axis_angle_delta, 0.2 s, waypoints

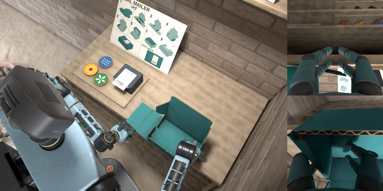R 487 -195 828, 39 2 -92, -22 97 -7, 52, tips 19 -34 131, 19 34 132, -19 33 131, -19 -34 131. L 322 98 786, 68 17 -71, -24 97 0, 13, tips 18 14 131, 19 -14 131, -19 -15 131, -19 14 131. Base. Camera 117 -311 1989, 28 38 -88, 79 -61 -1

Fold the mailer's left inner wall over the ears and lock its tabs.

right position: -0.2 0.0 -1.0; rotation: -0.99 -0.07 0.13 1.4; gripper: 6.5; thumb: 0.0 0.0 0.0; index: 0.0 1.4 0.2; middle: 0.0 0.1 0.0; ring: 0.0 0.0 0.0
left position: 0.3 -0.2 4.4; rotation: -0.39 0.92 0.06 1.1; gripper: 1.4; thumb: 0.0 0.0 0.0; index: 0.0 0.0 0.0; middle: 0.0 0.0 0.0; ring: 0.0 0.1 0.0
base: 0.0 0.0 0.0
